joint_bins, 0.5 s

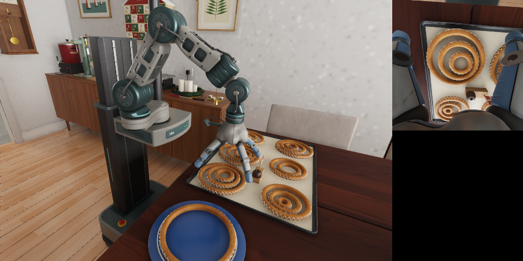R joints 72 -85 25 108 0 47 -39, 481 -74 82, 0 0 -100, 62 79 0, 160, tips 0 -122 139, 121 0 140, 0 120 141, -121 0 139. Torso joints 529. Base. Camera 684 -660 478, -46 78 -41, 85 52 4

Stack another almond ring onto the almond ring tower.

89 106 132 131 128 120 210 255 128 128 128 128 128 128 128 128 128 128 128 128 128 128 128 128
